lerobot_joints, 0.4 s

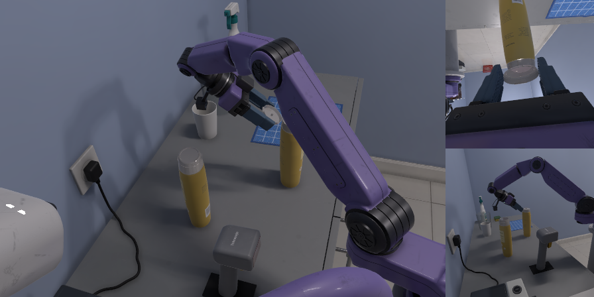R joints -31 17 45 70 -33 100 139, 500 43 219, -37 -64 -67, 86 -51 1, 57. Camera -153 422 780, 70 -28 -66, -43 -90 -8
{"j1.pos": -30.9, "j2.pos": 17.3, "j3.pos": 45.3, "j4.pos": 70.5, "j5.pos": -33.0, "j6.pos": 99.9, "j7.pos": 139.3, "grip.pos": 60}

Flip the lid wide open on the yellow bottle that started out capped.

{"j1.pos": -30.9, "j2.pos": 17.3, "j3.pos": 45.3, "j4.pos": 70.5, "j5.pos": -33.0, "j6.pos": 99.8, "j7.pos": 139.4, "grip.pos": 82}
